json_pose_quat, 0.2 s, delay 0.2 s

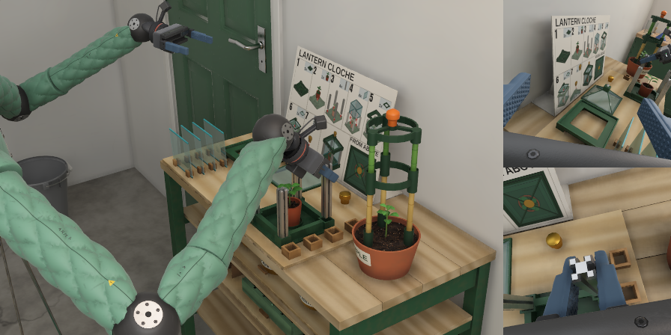R 872 -287 153, 70 15 -70, 21 -98 1, 17. L 738 360 288, 62 -78 -12, -78 -62 3, 110. Base. Camera 252 -1645 970, 27 84 -47, 95 -32 -4
{"right": {"position": [0.872, -0.287, 0.153], "rotation": [0.039, -0.915, -0.098, -0.388], "gripper": 0.017}, "left": {"position": [0.738, 0.360, 0.288], "rotation": [0.296, 0.677, -0.316, 0.595], "gripper": 0.110}, "base": [0.000, 0.000, 0.000]}

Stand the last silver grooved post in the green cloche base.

{"right": {"position": [0.871, -0.287, 0.140], "rotation": [0.042, -0.914, -0.101, -0.391], "gripper": 0.000}}
